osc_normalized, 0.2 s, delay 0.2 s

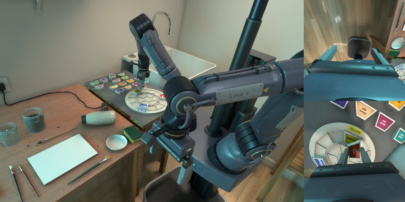R 20 -561 71, 0 -1 -100, -78 -62 0, 38. L 427 126 279, 0 0 -100, 0 -100 0, 110. Base. Camera 715 363 720, -55 -63 -55, -79 60 10

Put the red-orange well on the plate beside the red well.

[-0.193, 0.142, -0.024, -0.007, -0.002, -0.278, 0.41, 0.000, 0.000, 0.000, 0.000, 0.000, 0.000, -1.00, 0.000, 0.000, 0.000]
